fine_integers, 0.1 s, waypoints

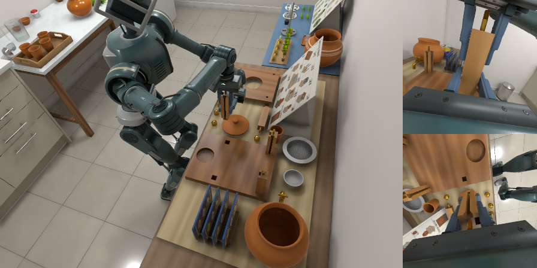R 415 -186 249, -1 -1 -100, -97 23 1, 32. L 414 -188 203, -24 -97 0, -97 24 0, 34. Base. Camera 468 -919 955, -14 62 -78, 99 11 -9
41453,-18642,24859,19426,-24583,-1,3184,41390,-18817,20336,10335,-13104,10294,3383,0,0,0

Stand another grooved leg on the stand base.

41438,-18643,24919,19503,-24711,50,0,41389,-18840,20387,10460,-13109,10166,4578,-14,-16,-1
